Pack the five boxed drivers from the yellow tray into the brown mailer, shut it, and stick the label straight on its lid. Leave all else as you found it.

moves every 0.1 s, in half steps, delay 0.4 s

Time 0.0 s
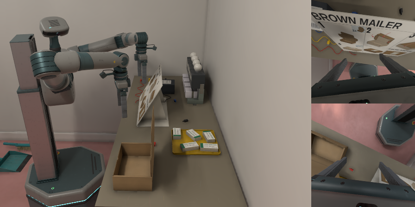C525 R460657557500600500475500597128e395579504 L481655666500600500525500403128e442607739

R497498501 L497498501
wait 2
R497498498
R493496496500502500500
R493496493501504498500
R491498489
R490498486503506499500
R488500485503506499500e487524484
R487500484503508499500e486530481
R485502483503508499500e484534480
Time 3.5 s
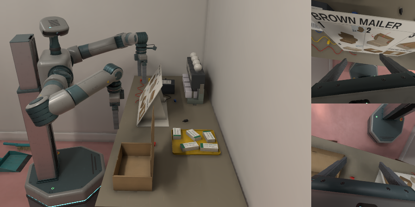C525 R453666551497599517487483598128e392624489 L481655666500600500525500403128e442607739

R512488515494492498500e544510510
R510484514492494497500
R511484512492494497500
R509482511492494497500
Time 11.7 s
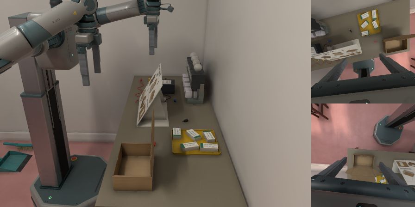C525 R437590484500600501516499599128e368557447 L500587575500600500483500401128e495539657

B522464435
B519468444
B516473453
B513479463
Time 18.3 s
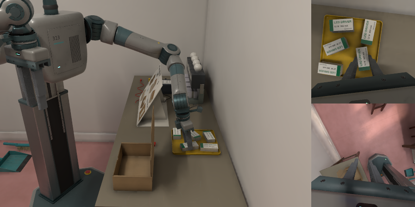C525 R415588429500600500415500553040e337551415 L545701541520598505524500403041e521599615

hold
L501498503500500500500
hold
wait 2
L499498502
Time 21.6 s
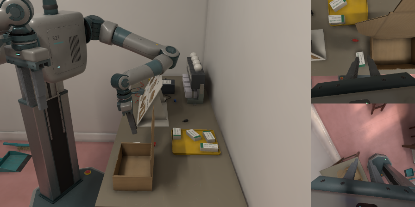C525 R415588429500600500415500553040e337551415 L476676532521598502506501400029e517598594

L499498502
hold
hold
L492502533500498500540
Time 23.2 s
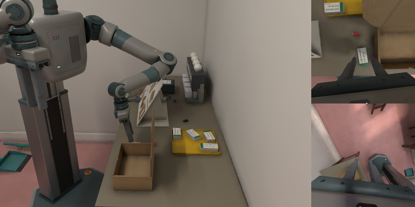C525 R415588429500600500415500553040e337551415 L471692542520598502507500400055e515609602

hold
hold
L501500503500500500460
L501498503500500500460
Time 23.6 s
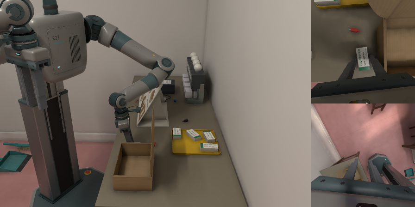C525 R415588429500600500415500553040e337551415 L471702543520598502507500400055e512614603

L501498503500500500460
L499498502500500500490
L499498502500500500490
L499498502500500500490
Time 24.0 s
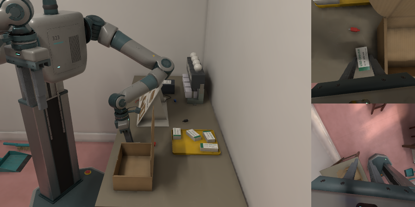C525 R415588429500600500415500553040e337551415 L471702543521598502507500400041e512615603

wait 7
L501500503
hold
hold
L499452504
L499406502
L500366493
L501358481
L501382445500502500500
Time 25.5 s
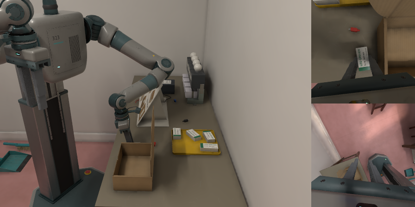C525 R415588429500600500415500553040e337551415 L471701543521598502507500400041e513614603

L499416408500506500500
L498454376500508500500
L498478359501508498500
L498492352498508499500
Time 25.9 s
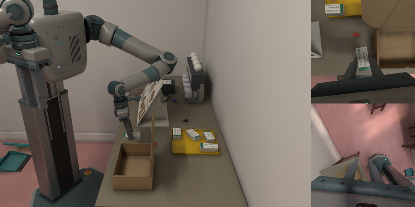C525 R415588429500600500415500553040e337551415 L472681540520598501507500400041e517604599

L497498349498508499500
L497500349497508501500
L498500347497508501500
L500500349497508501500
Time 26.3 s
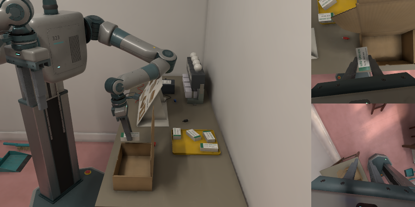C525 R415588428500600500415500553040e337551415 L472676519521598502503501400041e513599582

L500500356497508498500
L499500396497506498500
L498498441
L500498478
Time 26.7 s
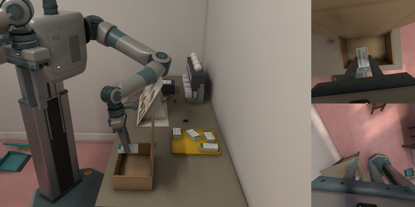C525 R415588429500600500415500553040e337551415 L471676495520598501499501400041e504597564

hold
hold
hold
hold
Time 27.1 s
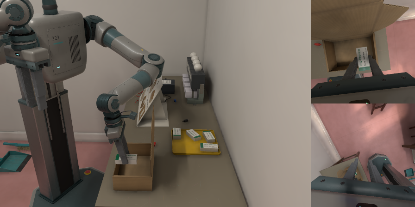C525 R415588428500600500415500553040e337551415 L471676481521598500497501400041e498596556

L512530501
L524562499
L533588501
L533596501
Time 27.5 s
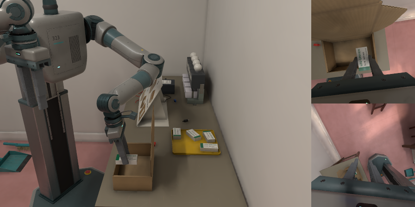C525 R415588429500600500415500553040e337551415 L472676481521598499497500400041e498596555

L525594502
L513588502
L506568502
L502544501
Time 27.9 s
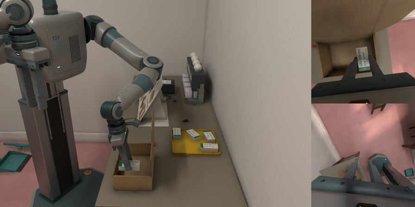C525 R415588429500600500415500553040e337551415 L476688481521598500497501400041e496602556

hold
L501508503500500500511
hold
hold
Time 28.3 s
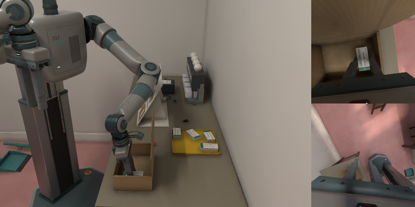C525 R415588429500600500415500553040e337551415 L478700481521598499497500400041e493608557

hold
hold
hold
L493452503
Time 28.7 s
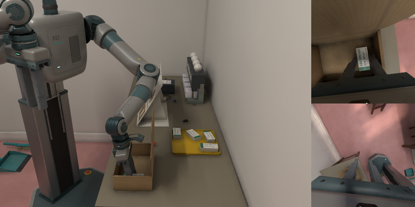C525 R415588429500600500415500553040e337551415 L478701481521598500497500400052e493608557

L489404505
L483364508
L478360522500500500506e537432506
L478384558e547450531
L488418598
L500454630500502500500
L507480649
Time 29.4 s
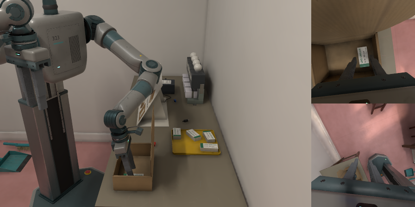C525 R415588429500600500415500553040e337551415 L476687481521598499497500400052e498600557

L509496655502502501500
L510502658
L510504658
L510504658
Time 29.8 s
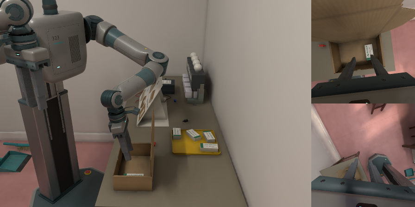C525 R415588429500600500415500553040e337551415 L474675495521598498496499400058e508596569

L509504660502502501500
L512506659
L518504656
L530506653
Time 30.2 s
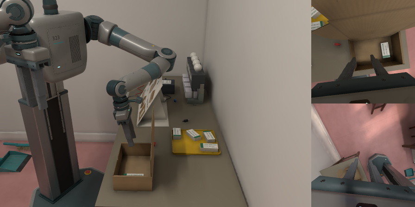C525 R415588429500600500415500553040e337551415 L476675519521598498495499400058e516596588

L555504638
L583504618503502499500
L611504582
L633504550
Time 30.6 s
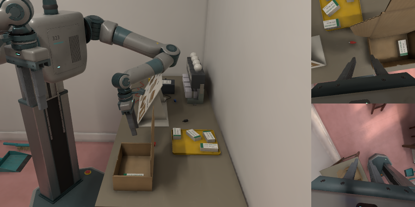C525 R415588429500600500415500553040e337551415 L479675543521598498494499400058e521596610

L645504520
L650502499500502500500
L651502483
L651500471e506470502
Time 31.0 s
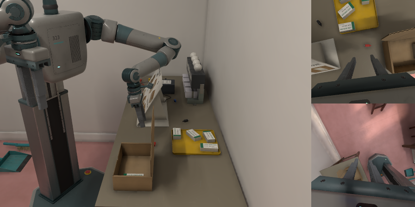C525 R415588429500600500415500553040e337551415 L492676561521598498493500400058e523590633

L648502462e508476481
L646502453
L643502448498502499500
L641500443
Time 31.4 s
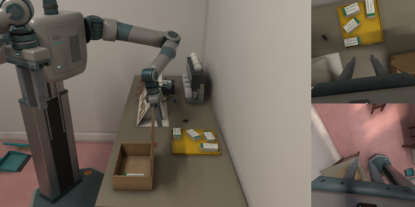C525 R415588429500600500415500553040e337551415 L515677560520598499492500400058e523585639

L639500439
L639500439
L638502438499502497500
L631502441
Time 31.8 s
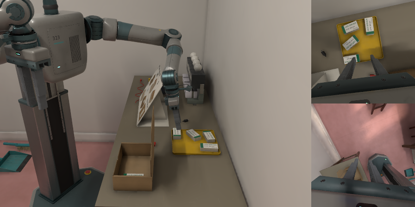C525 R415588429500600500415500553040e337551415 L538678553520598499492500400058e525582633

L594500457
L553498475
L520498492
hold
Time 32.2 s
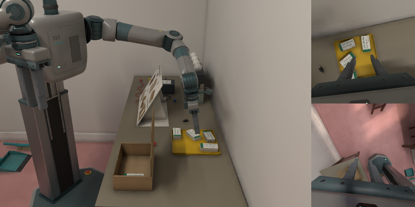C525 R415588429500600500415500553040e337551415 L563679542520598499491500400058e525583620

hold
hold
hold
L502546501
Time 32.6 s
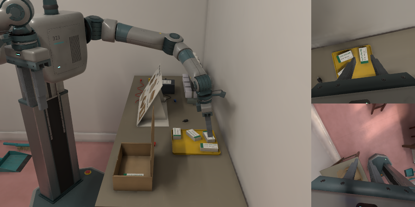C525 R415588429500600500415500553040e337551415 L570679539520598498490500400058e525584614

L504590501
L503622502
L503622502
L501590503
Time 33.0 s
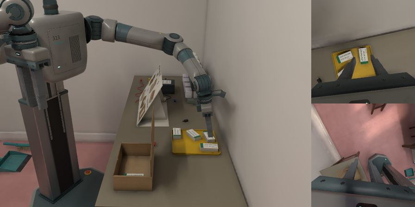C525 R415588429500600500415500553040e337551415 L570680539521598498491500400058e525585614

L499556502
L498524503
L499508502
hold
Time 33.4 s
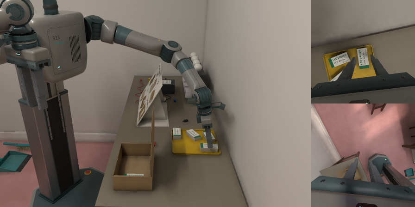C525 R415588429500600500415500553040e337551415 L571698539520598499491500400058e521596608

L499500502500500500460
L499498502500500500460
L499498502500500500460
L498498503500502500490
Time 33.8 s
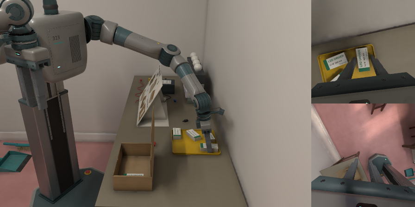C525 R415588429500600500415500553040e337551415 L571701539521598498491500400058e520598607

L498498503500502500490
L498498503499500502490
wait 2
L499498502500500500500
hold
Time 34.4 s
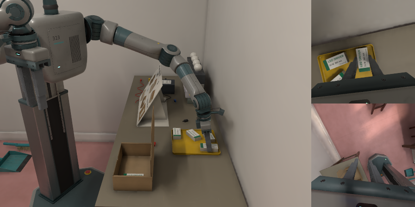C525 R415588429500600500415500553040e337551415 L571702539521598498490500401041e520598608

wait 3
L499452502
L498406503
L491368506
L477360513
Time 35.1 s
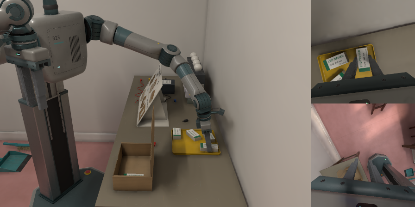C525 R415588429500600500415500553040e337551415 L571702539520598498490500400041e520598607

L443386527e519428561
L412418542
L383456557
L370480562499498502500
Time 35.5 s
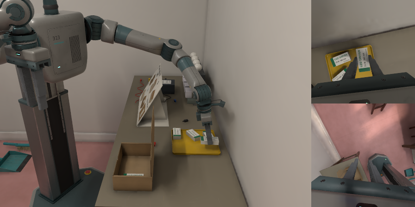C525 R415588429500600500415500553040e337551415 L570685539521598498490500400041e524588614

L363494565
L359498564
L357500563502498501500
L356502558
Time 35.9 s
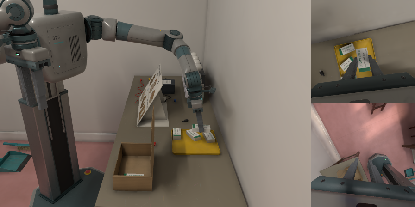C525 R415588429500600500415500553040e337551415 L555675546521598498490500400041e525581627

L355502552502498501500e494510530
L354502547501498503500e494514516
L352500538501498503500
L350502530501498503500
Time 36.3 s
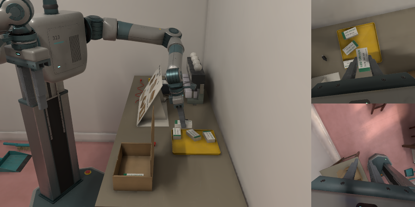C525 R415588429500600500415500553040e337551415 L533675555522598498491500400041e524581637

L348502519
L349502503502498501500
L358500475
L371500445500498500500e494550369
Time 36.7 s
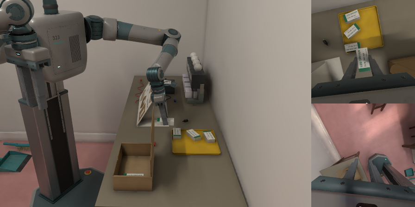C525 R415588429500600500415500553040e337551415 L510675561521598498492500400041e523584639

L393500412e490542349
L420500386500498500500
L446500368
L465498359499498502500
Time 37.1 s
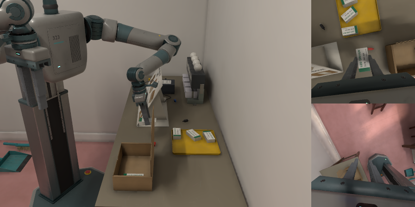C525 R415588429500600500415500553040e337551415 L488676559521598499493500400041e523592626

L477498355
L481498352497498501500
L483498352
L482498354
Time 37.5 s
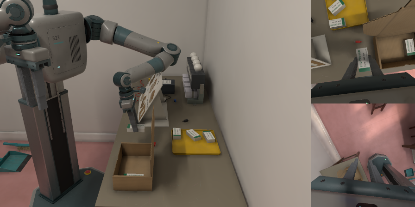C525 R415588429500600500415500553040e337551415 L477676539521598500494501400041e520597601

L483498352498498499500
L484498362
L488498398
L493496442
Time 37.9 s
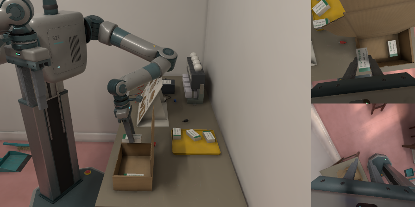C525 R415588429500600500415500553040e337551415 L474676516520598500495501400041e513597581

hold
hold
L501498503497500501500
hold
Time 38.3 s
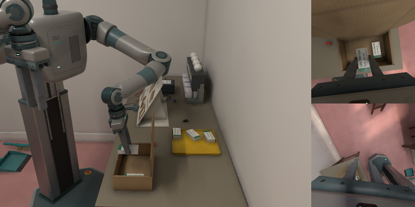C525 R415588428500600500415500553040e337551415 L472676497521598500496501400041e506597567

hold
hold
hold
hold
